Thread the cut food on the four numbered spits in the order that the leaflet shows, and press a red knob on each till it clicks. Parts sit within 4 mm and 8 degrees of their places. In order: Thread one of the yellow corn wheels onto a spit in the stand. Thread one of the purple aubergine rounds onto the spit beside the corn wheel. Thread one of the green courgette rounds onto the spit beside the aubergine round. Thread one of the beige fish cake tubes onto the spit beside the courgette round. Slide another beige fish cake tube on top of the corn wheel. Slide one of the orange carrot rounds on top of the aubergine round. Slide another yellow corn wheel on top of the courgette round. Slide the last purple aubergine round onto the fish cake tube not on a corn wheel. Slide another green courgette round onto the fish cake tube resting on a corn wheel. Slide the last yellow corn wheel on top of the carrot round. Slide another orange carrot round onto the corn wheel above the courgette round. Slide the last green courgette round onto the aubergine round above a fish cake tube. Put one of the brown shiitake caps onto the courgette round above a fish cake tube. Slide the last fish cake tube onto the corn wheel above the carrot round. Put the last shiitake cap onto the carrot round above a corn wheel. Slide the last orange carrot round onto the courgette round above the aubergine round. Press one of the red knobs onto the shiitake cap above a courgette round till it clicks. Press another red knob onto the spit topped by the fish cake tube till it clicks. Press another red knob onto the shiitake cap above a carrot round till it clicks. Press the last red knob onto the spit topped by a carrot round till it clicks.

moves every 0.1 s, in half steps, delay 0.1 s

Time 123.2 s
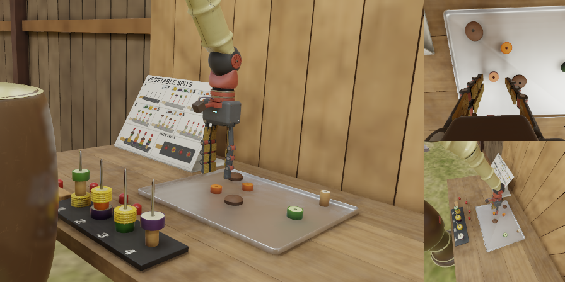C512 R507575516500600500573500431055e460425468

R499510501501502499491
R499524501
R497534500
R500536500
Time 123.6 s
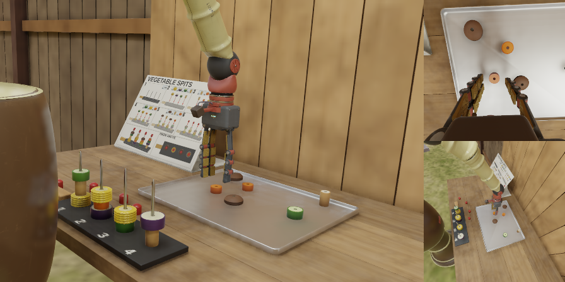C512 R507579516500600500572500431055e460427469

R500532497
R498522496
R498510496
R500500497
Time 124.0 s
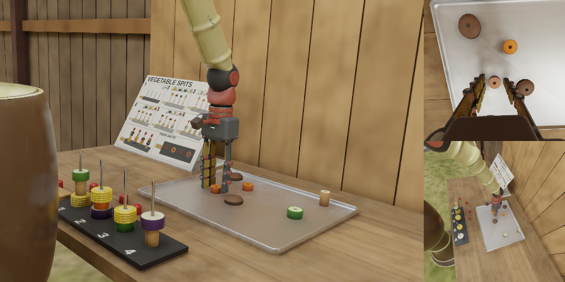C512 R507586516500600500572500431046e462432471

hold
R500496497501500501500
hold
hold
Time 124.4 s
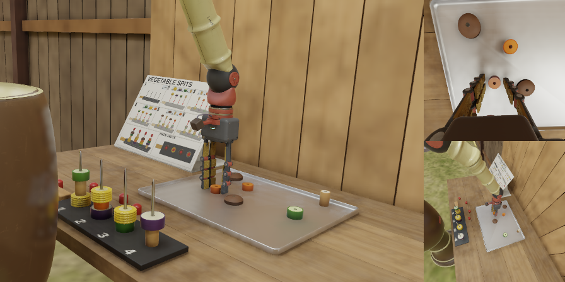C512 R507586516500600500572500431046e462432470

R501496499500500500477
hold
R499496499
hold
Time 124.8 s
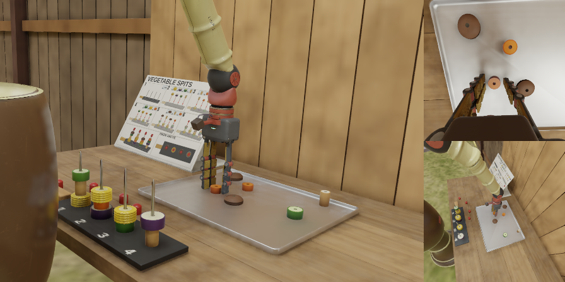C512 R507586517500600500572500431042e462433470

hold
hold
hold
hold
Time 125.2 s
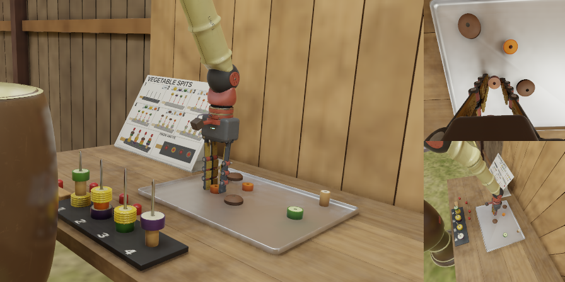C512 R507586517500600500572500431030e462433470

R500494497
R500476497500500500490
R498452496
R494424489
R484410476500500500500
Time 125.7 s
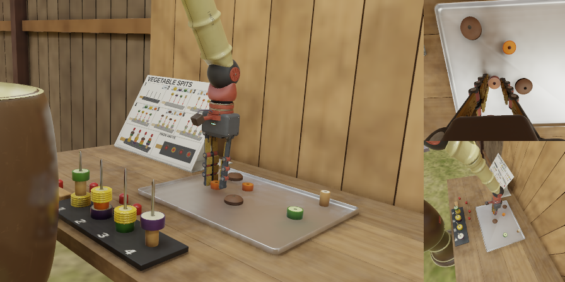C512 R507581517500600500572500431030e461429469

R469418451
R453440428
R444456414
R443460412
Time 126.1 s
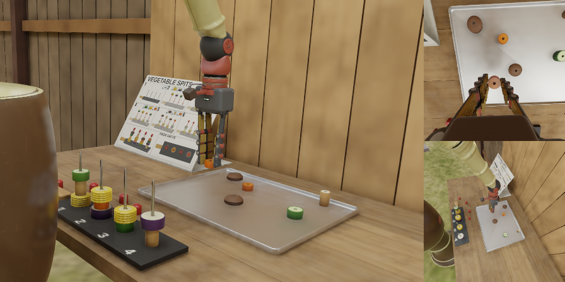C512 R501565507501600501572500431029e454413461

R443462409
R443462409
R441462411
R440462409
